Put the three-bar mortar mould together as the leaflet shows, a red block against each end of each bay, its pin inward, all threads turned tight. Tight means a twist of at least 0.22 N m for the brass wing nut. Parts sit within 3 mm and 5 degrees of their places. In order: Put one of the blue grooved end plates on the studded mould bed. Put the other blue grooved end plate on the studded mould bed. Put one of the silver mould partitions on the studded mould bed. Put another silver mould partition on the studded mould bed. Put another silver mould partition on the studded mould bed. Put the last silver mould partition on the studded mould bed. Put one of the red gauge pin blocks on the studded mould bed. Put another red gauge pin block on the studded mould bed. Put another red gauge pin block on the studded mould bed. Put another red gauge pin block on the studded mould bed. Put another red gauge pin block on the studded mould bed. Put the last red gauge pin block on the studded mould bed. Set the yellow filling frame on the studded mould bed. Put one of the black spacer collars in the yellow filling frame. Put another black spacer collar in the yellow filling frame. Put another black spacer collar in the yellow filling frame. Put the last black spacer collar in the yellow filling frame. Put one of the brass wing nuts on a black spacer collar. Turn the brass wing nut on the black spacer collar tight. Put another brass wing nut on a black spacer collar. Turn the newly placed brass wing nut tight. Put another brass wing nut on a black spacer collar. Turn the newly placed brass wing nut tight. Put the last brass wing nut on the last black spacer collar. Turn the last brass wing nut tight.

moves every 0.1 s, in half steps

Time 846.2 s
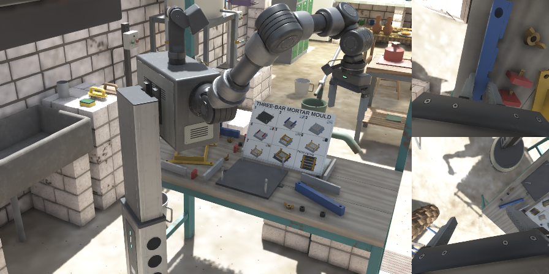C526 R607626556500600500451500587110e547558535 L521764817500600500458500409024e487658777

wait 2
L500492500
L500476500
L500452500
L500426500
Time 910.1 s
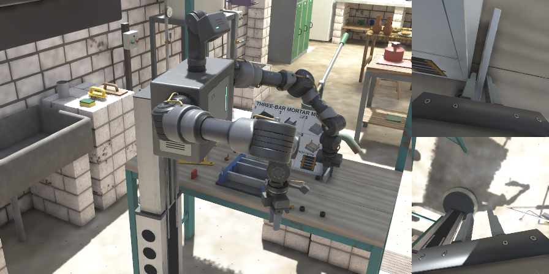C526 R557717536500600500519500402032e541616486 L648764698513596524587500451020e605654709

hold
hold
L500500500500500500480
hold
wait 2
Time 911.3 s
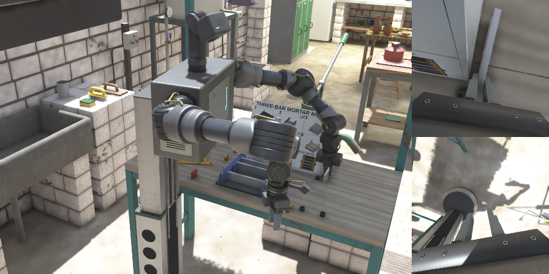C526 R557717536500600500519500402032e541616486 L648763698513596523587500450012e605653710

L493460490501500498500
L496472493
hold
hold
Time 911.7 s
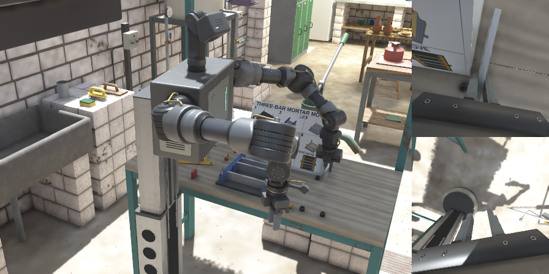C526 R556717536500600500519500402032e541616486 L647757696514596523587500451012e605650712

hold
L498480501
L497462497
L495448483503498497500
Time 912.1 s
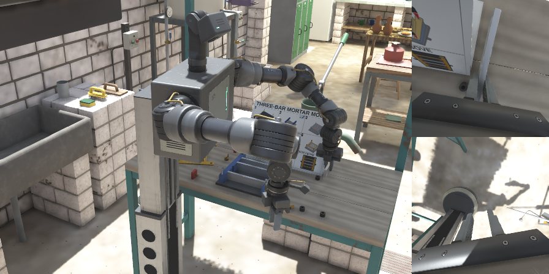C526 R557717536500600500519500402032e541616486 L647755696513596523587500451012e605648713

L492448465504494499500e512472484
L488458435502488499500e520480461
L483470409502484499500e525490441
L477480394502482499500e526500428
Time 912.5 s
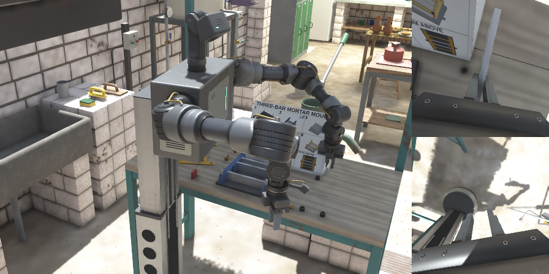C526 R557717536500600500519500402032e541616486 L645747684512596525591500458012e608644706

L472482392502478499500e525504418
L463484396502474499500e523498413
L458484402501472498500e521488411
L449486413501470498500e515480421
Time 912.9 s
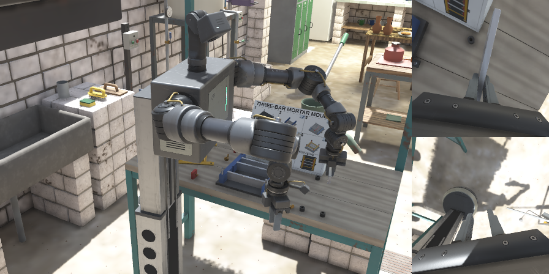C526 R557717536500600500519500402032e541616486 L638744662507596527597500475012e613644689

L440486427502466499500e511478428
L436486447500464500500e507480450
L431490469502462499500e503482472
L428492493502462499500e502482491
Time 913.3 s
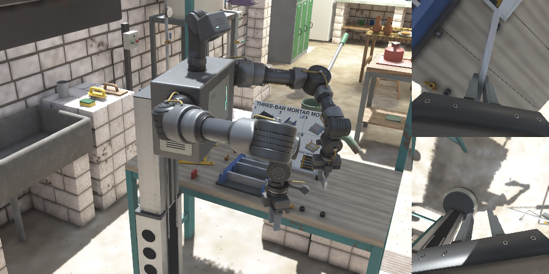C526 R557717535500600500519500402032e541616486 L625743651501596528600499501012e615640679

L424492511502464501500e499490513
L423492528502464501500e497500534
L420494539502462501500e494508547
L419498552502462501500e492506560
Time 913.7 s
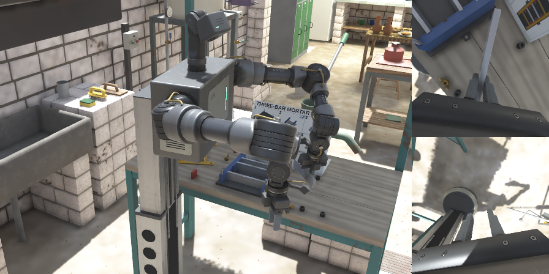C526 R557717536500600500519500402032e541616486 L609742655493596527596499528012e614640684

L417498558501464502500e488508568
L418498562501464502500e483512573
L416498565502462501500e481510572
L416500565502462501500e477510573
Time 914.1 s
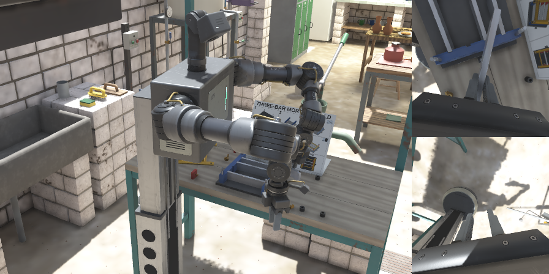C526 R557717536500600500519500402032e541616486 L595742666487596524587499550012e611643700

L416500563502464501500e473512574
L418502556502464501500e471514568
L420504549503464503500e470516564
L421506538503464503500e470520558
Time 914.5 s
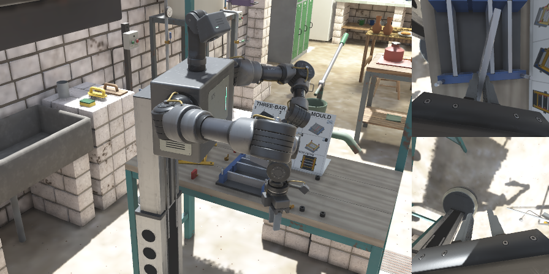C526 R557717536500600500519500402032e541616486 L576744679480596519568499574012e604646715

L425510527501464502500e469524546
L437516513501470504500e477526529
L454520505503478503500e489526511
L475514499502486501500e495518504
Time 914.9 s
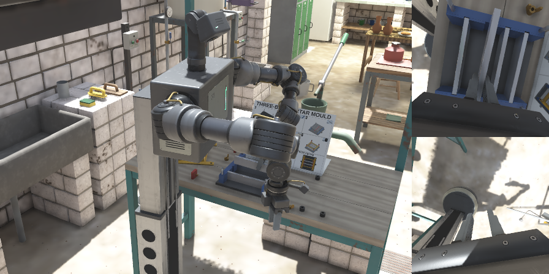C526 R556717536500600500519500402032e541616486 L563748683476596515549499587012e599652722

Le500504500
L499496498501500502500
hold
hold
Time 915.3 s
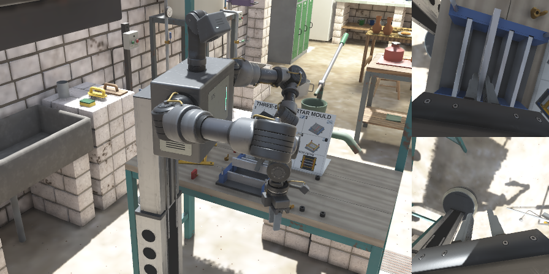C526 R557717536500600500519500402032e541616486 L561749683476596514548499588012e599653722

L501496498502500506500
L501500498
L501502498
L500502500500500500500
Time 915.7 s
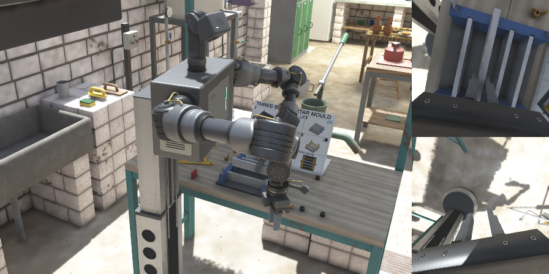C526 R557717536500600500519500402032e541616486 L562750683474595514547500588012e599653721

L498504501
L498506501500500500500
L498512501
L500516500
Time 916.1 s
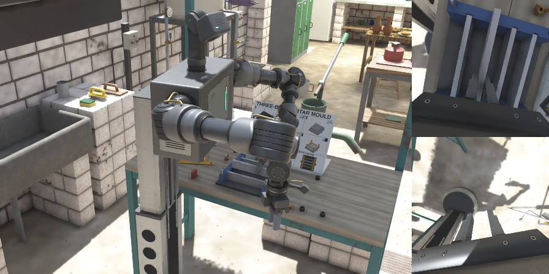C526 R556717536500600500519500402032e541616486 L562753683475596514548500588012e598655722

L500512500
hold
hold
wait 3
L498494499
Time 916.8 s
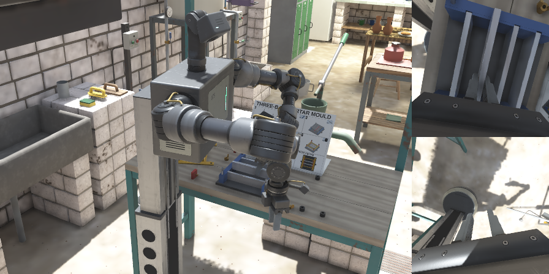C526 R557717536500600500519500402032e541616486 L562754683475596514548500588012e598656722

hold
hold
hold
L500506500
L500518500
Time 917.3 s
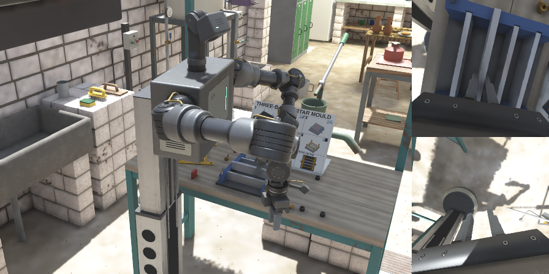C526 R557717536500600500519500402032e541616486 L562755683475596514548500588012e598657721

L500526500e500514492
L498524499e501514489
L499516498e502510491
L499508498e501506496
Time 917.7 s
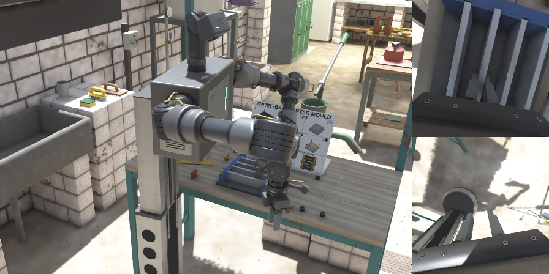C526 R557717536500600500519500402032e541616486 L562761683475596514548500588012e598660720

Le501500498
L498498501
hold
hold
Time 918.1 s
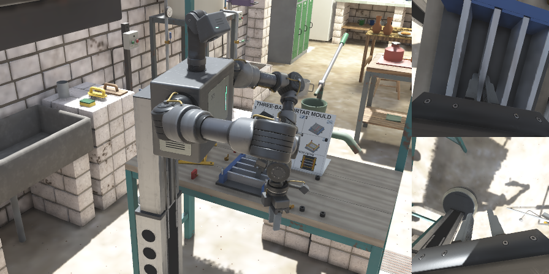C526 R557717536500600500519500402032e541616486 L562761683475596514548500588012e598660720

L498502501501500502510
hold
hold
hold
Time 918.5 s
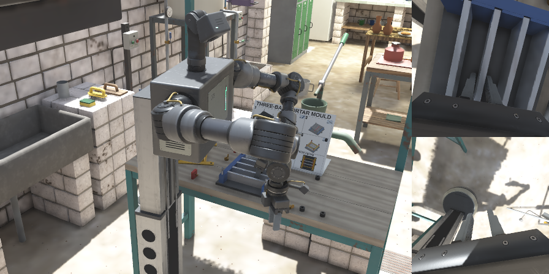C526 R556717536500600500519500402032e541616486 L561761683475596514548500588022e598660720

L500488500
L500468500
L500444500
L500426500
